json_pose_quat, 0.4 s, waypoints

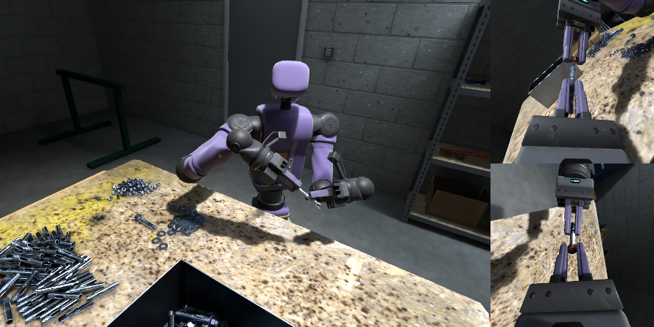R 389 -89 193, 34 74 -57, 57 32 76, 13. L 402 -42 165, 18 -98 10, -70 -20 -68, 8. Camera 932 -353 560, -86 21 -47, 22 97 4
{"right": {"position": [0.389, -0.089, 0.193], "rotation": [0.011, 0.354, 0.813, 0.461], "gripper": 0.013}, "left": {"position": [0.402, -0.042, 0.165], "rotation": [0.229, 0.322, -0.591, 0.704], "gripper": 0.008}}

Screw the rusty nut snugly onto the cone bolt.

{"right": {"rotation": [-0.171, 0.648, 0.606, 0.428], "gripper": 0.000}, "left": {"rotation": [0.229, 0.321, -0.591, 0.704], "gripper": 0.000}}
